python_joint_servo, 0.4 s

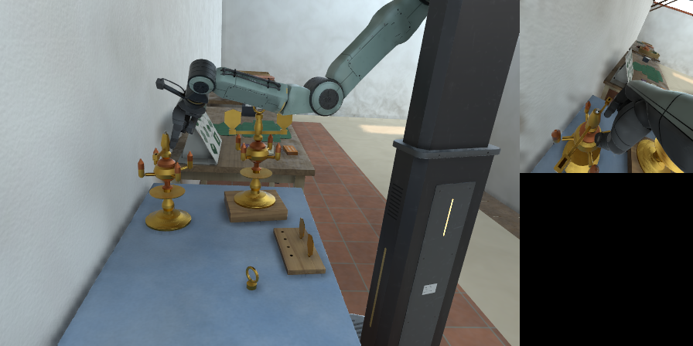R joints -86 35 69 -40 -91 98, 268 667 280, 9 30 -95, 98 -20 3, 23, tips 20 27 148, 20 85 150, 9 53 79, -14 51 70. Torso joints 819. Base. Camera -868 773 602, 89 -31 -35, -31 -95 5
arm.servo_j([-1.498, 0.615, 1.201, -0.706, -1.591, 1.708])
arm.gripper.move(0.023)
arm.move_thumb(0.020, 0.027, 0.148)
arm.move_index(0.020, 0.085, 0.150)
arm.move_middle(0.009, 0.053, 0.079)
arm.move_ring(-0.014, 0.051, 0.070)
torso.move(0.819)
base.move(0.000, 0.000, 0.000)

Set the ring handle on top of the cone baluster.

arm.servo_j([-1.556, 0.457, 1.389, -0.695, -1.697, 1.578])
arm.gripper.move(0.042)
arm.move_thumb(0.020, 0.014, 0.148)
arm.move_index(0.020, 0.099, 0.150)
arm.move_middle(0.008, 0.053, 0.088)
arm.move_ring(-0.014, 0.049, 0.079)
